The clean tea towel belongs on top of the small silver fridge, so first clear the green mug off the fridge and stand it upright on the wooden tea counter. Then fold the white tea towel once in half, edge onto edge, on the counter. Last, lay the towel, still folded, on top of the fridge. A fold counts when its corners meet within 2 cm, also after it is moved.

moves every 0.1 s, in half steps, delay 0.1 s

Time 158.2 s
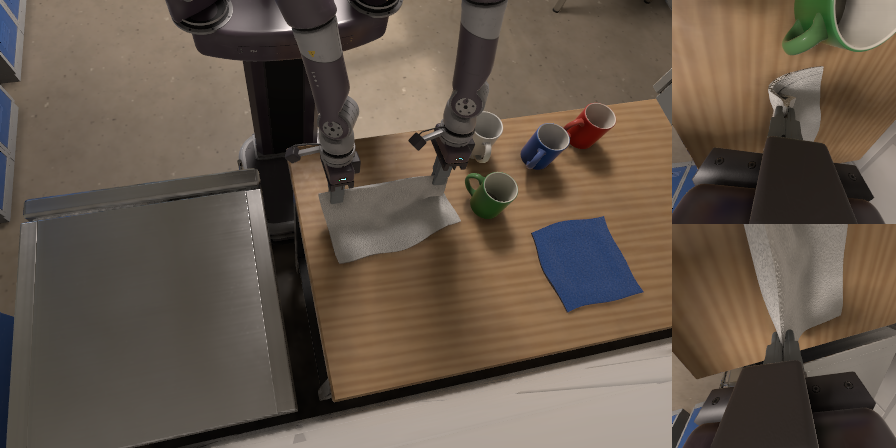C567 R515722360505597477521477405006e488608400 L572721372499597476514476404003e559604416

R506442460496502499500 L507440459498500496500
R507442449493502500500 L510442448495500494500
R507444441491502499500 L511442439492500494500
R510446438490502497500 L511444437489500495500
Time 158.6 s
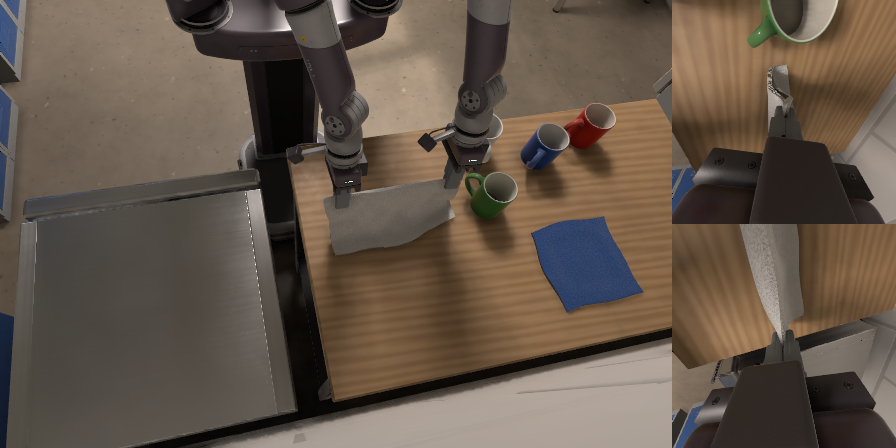C567 R517709350505596474519474405006e484603401 L575709362503596473513473405003e557597416

R511446437488500496500 L512444435489500495500
R510448434487500498500 L513446433489500495500
R511452429487502498500 L513452430487500494500
R511460427485502497500 L511458427486500492500
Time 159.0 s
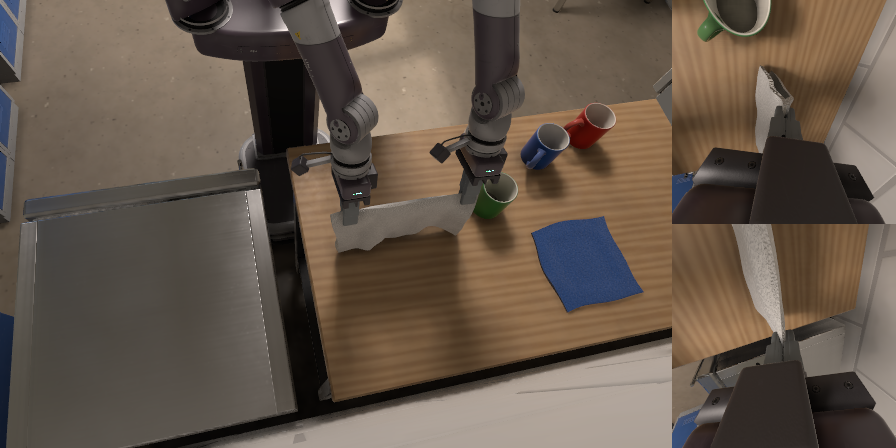C567 R520698335507594466518465408006e481603400 L577697347506594466512465407003e555596415

R512468425483500496500 L513464423485500494500
R512474425482500497500 L512470425485498494500
R510482438485500497500 L510480441486498495500
R506488457490500497500 L507486459489500495500
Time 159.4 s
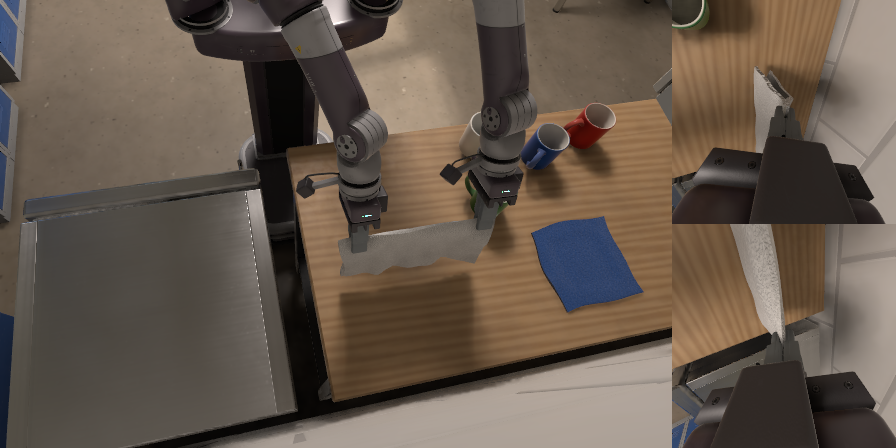C567 R523691319508590456517456412006e481608395 L580691330510589456510455411003e555599411

R501494481 L502492480
R500496497496500499500
R498498503
L498498503497500500500
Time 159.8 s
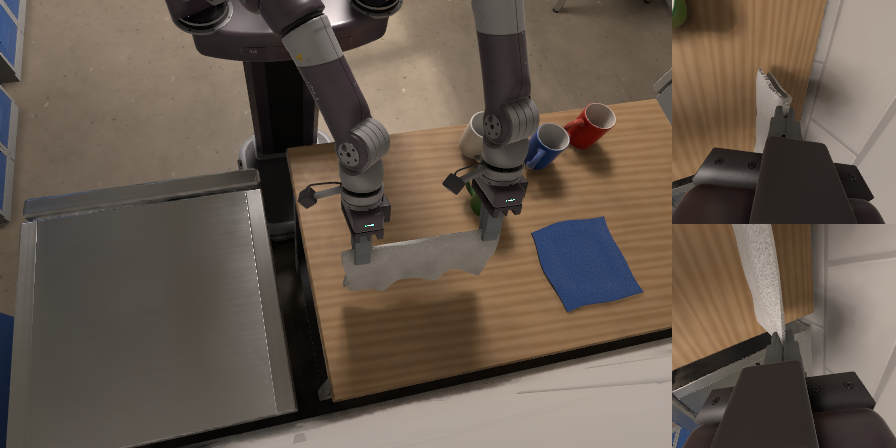C567 R523690315509588453516452414006e482610393 L581690326512588453509452413003e555601409

hold
hold
hold
hold
